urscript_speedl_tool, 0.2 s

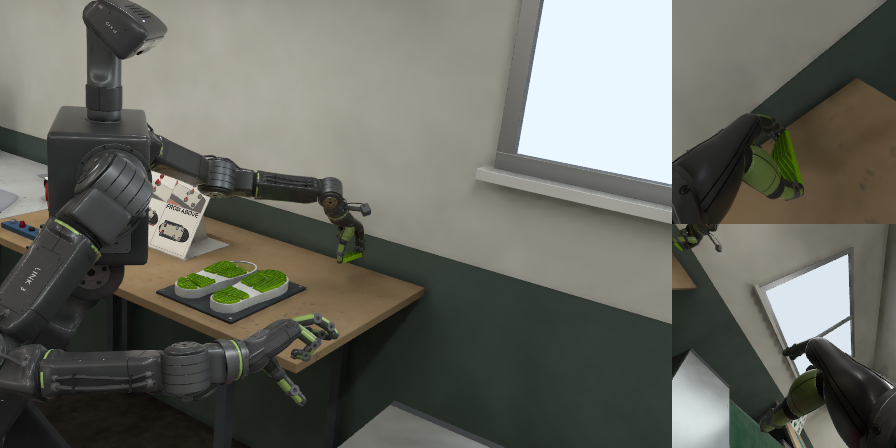R 19 559 1021, 80 56 22, 33 -71 62, 96, tips 15 -11 123, 24 102 125, 7 104 125, -10 40 66, -22 39 60. L 102 678 1884, 0 100 0, -55 0 -83, 77, tips 15 -2 125, 24 -96 125, 6 -92 126, -10 -41 57, -22 -41 52. Base. Camera 1545, 3 30 95, 100 -9 0

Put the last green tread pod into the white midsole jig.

speedl(in_tool([-0.001, -0.001, 0.001, 0.00, 0.00, 0.00]), a=5) # right
rq_move(0) # right
set_thumb([0.000, 0.000, 0.000]) # right
set_index([0.000, 0.000, 0.000]) # right
set_middle([0.000, 0.000, 0.000]) # right
set_ring([0.000, 0.000, 0.000]) # right
set_little([0.000, 0.000, 0.000]) # right
speedl(in_tool([-0.089, 0.095, -0.025, 0.00, -0.01, 0.74]), a=5) # left
rq_move(91) # left
set_thumb([0.000, 0.000, 0.000]) # left
set_index([0.000, 0.000, 0.000]) # left
set_middle([0.000, 0.000, 0.000]) # left
set_ring([0.000, 0.000, 0.000]) # left
set_little([0.000, 0.000, 0.000]) # left
set_base([0.000, 0.000, 0.00])
